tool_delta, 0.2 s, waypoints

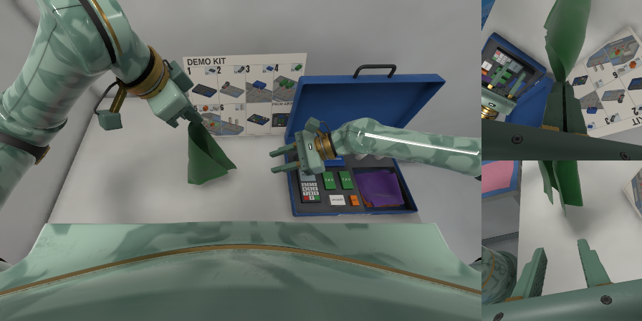R 98 479 239, -81 58 -1, -2 -1 100, 39. L -95 310 259, 32 93 20, -52 0 85, 1. Base. Head 0 63. Camera 671, 0 89 45, 100 0 0

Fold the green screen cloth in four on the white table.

R501500500 L500500500500500500499 B500500501 E498498
